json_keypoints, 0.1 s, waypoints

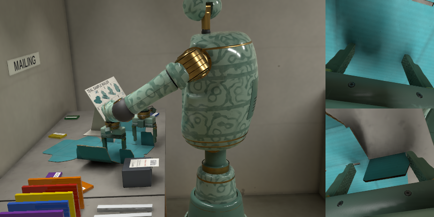R 368 -56 34, 1 0 -100, -100 2 -1, 97. L 473 77 15, 0 1 -100, 100 -3 0, 89. Base. Camera -268 1458 634, 32 -91 -26, -95 -32 -5
{"right": {"points": [366.4, -56.3, 154.4, 426.3, -57.7, 35.0, 309.2, -55.1, 33.7]}, "left": {"points": [473.2, 75.8, 134.8, 527.5, 75.2, 14.8, 418.7, 78.2, 14.8]}, "base": [0.0, 0.0, 0.000]}

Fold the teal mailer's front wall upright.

{"right": {"points": [383.6, -57.5, 180.6, 443.3, -58.0, 61.3, 326.6, -55.6, 60.0]}, "left": {"points": [473.9, 75.8, 124.6, 527.6, 75.5, 4.0, 417.6, 78.7, 5.2]}, "base": [-0.1, 0.1, 0.000]}
